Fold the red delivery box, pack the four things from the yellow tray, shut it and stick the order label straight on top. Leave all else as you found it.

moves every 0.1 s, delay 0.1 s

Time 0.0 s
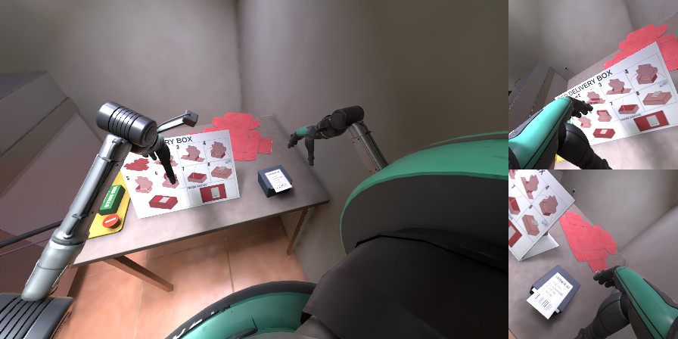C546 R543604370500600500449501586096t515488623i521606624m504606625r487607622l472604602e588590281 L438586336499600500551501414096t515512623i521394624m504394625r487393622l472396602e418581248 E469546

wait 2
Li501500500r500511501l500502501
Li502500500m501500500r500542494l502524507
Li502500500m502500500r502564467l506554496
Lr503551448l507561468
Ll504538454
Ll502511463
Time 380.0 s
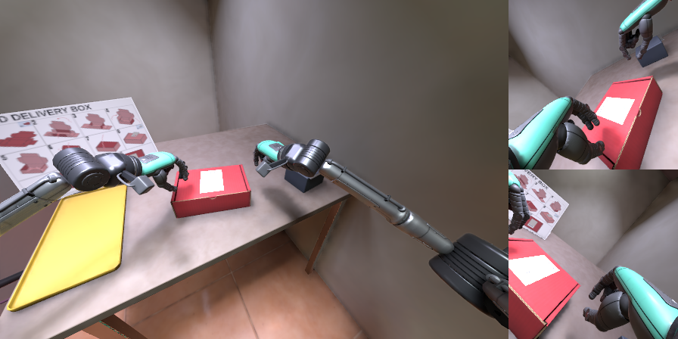C535 R505578361478589539456455578006t515531624i516562625m506544574r490540566l479539560e595572282 L447581343511593534465536413026t515474625i523433626m507433626r490460566l479461560e384565242 E490526

R488513457501498501500 L502508463507482497500
R488516459502498501500 L502511465507483498500
R488522468504499502500 L503520473509486498500
R489533478506499504500 L504531483510490498500
R490544490509499506500 L505544495512494498500e510525480
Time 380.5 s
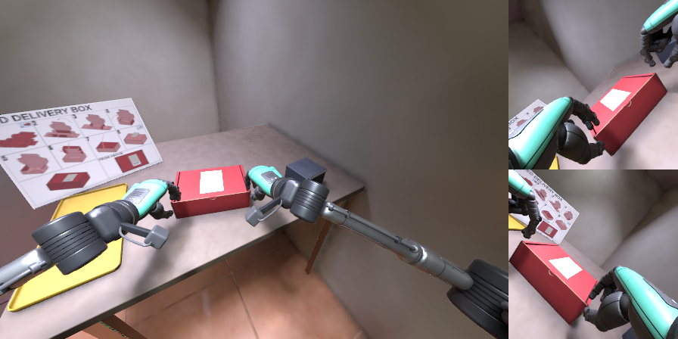C535 R499587341475587543456450575006t515531624i516562625m506544574r490540566l479539560e599578273 L448587327504587550492550414026t515474625i523433626m507433626r490460566l479461560e381569226 E490526

R491549497511500506500 L505548503513497499500
R494534500508500504500e495519480 L504534504509500500500
R497513500 L502514501
hold
hold
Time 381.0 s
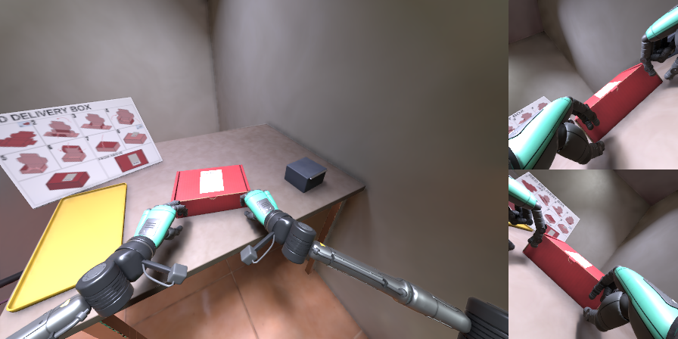C535 R495602340468579553460438568006t515531624i516562625m506544574r490540566l479539560e598588262 L450602328504579561495562421026t515474625i523433626m507433626r490460566l479461560e386579218 E490526

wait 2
R501499499
L499499500
R501499498
hold
L500500500
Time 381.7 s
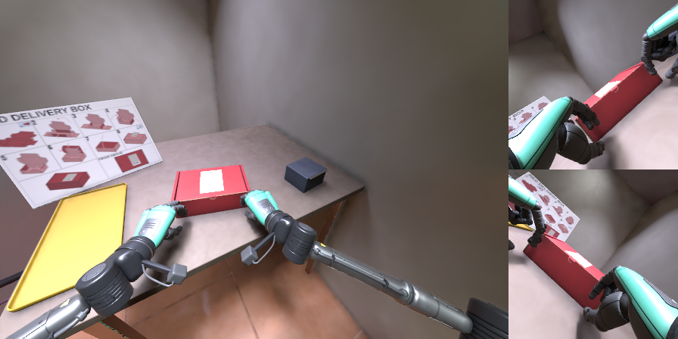C535 R496602339469579553459439568006t515531624i516562625m506544574r490540566l479539560e598588262 L450602328504579561495561421026t515474625i523433626m507433626r490460566l479461560e386579218 E490526

hold
R500499502 L500500501
R500498506 L499499506
R499498511 L498499510
R498499514 L497499513
R497498515 L497499514
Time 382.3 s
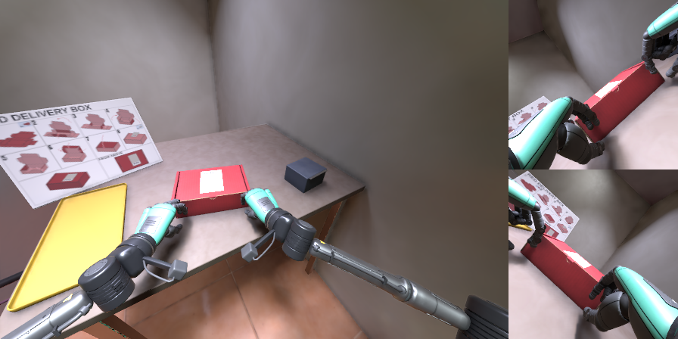C535 R495602342469579553459439568006t515531624i516562625m506544574r490540566l479539560e597587264 L449602330504579561495561421025t515474625i523433626m507433626r490460566l479461560e386580220 E490526

R497498516 L496499515500499500500
R497498518499500500500 L496499517m500499500
R497499520i499501501 L496499519
R496499522i499502501 L496499521499500500500
R495499523499499499500 L496499522
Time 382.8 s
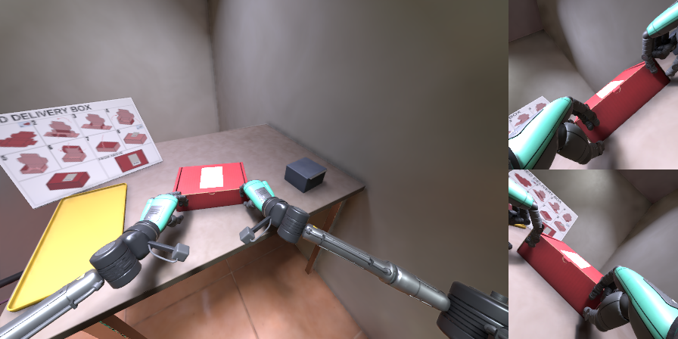C535 R494601350469580552459439568006t515531624i516561625m506544574r490540566l479539560e594587269 L447602338503579561496561421025t515474625i523433626m507434625r490460566l479461560e388581224 E490526

R495500524 L495499523498499500500
R495499526 L495499525
R495500528499500500500i499502500 L494499527499499500500e505498520
R494499531499499499500 L494500529499499500500m499498500
R494499532498499499500 L493499530498499500500
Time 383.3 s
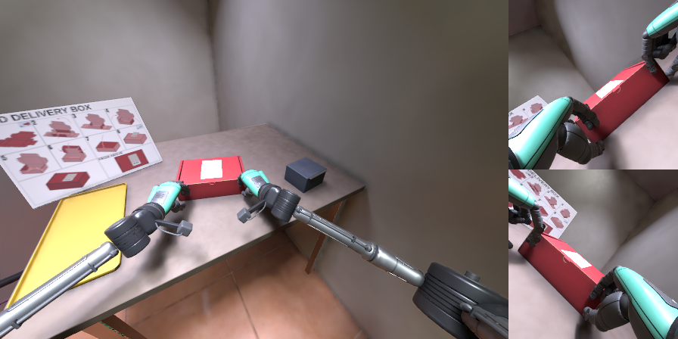C535 R491601365469581550458441569006t515531624i515562625m506544574r490540566l479539560e587584278 L445602352502581559497559419025t515474625i523433626m507434625r490460566l479461560e392581236 E490526

R493499533e484487521 L493499531
R494499534499500499500i499502501 L493499532499499500500
R493499534499499499500 L493499532499499500500
R493499533 L493499532498499500500m501500500
R494499531499500500500 L494499530
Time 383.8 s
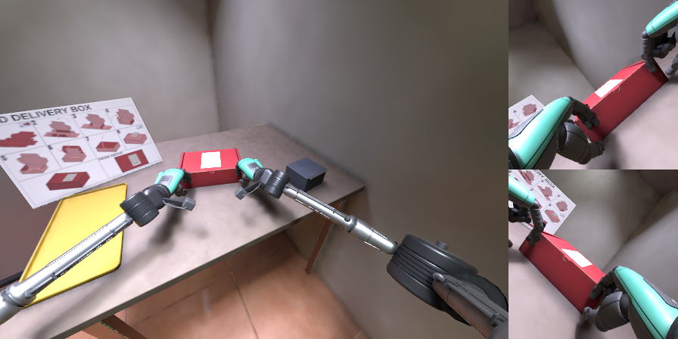C535 R487601382470583547455444570007t515531624i515563626m506544574r490540566l479539560e577577289 L441602368501582557498557418026t515474625i523433626m506432625r490460566l479461560e397580248 E490526

R494499529499500499500 L495499528499499500500
R494499527499499499500i500500499 L495499526499499500500
R495499525499499499500 L495499524
R496499523 L495499522499500500500
R495499523499500500500 L495499521499499500500
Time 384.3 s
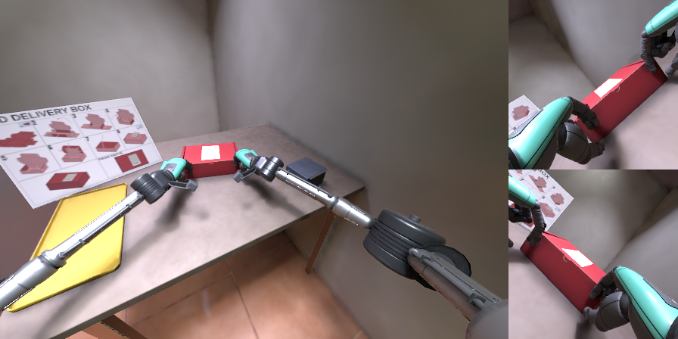C535 R484601396470584545454446570006t515531624i515562625m506544574r490540566l479539560e567569297 L438601382501584555499555416025t515474625i523433626m507433625r490460566l479461560e403577258 E490526

R495499522499500500500 L496499521499499500500e510489518
R496499520 L496500519
R498499513 L497499512499500500500
hold
L500499500m499500501
